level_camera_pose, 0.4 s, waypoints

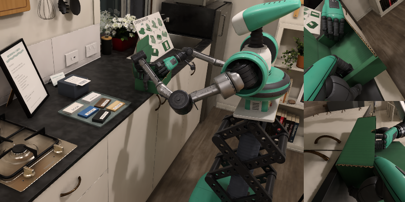R 87 712 1730, -67 71 22, -38 -8 -92, 7, tips 14 39 123, 21 60 125, 4 63 124, -12 64 121, -27 65 109. L 10 707 1520, -3 100 -6, -36 -6 -93, 4, tips 19 -38 121, 23 -57 126, 3 -57 125, -12 -58 120, -27 -58 108. Base. Camera 1631, 3 46 89, 100 -6 0
R522678683433571522462492408007t500500500i500500500m500500500r500500500l500500500 L502677630497600494464494407004t500500500i500500500m500500500r500500500l500500500 B500500500

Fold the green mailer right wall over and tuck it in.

R521679683432570523462493408000t502509497i500494499m500498500r500499500l499500500 L502677630497600494464493407000t498486494i497516494m501507497l500499500
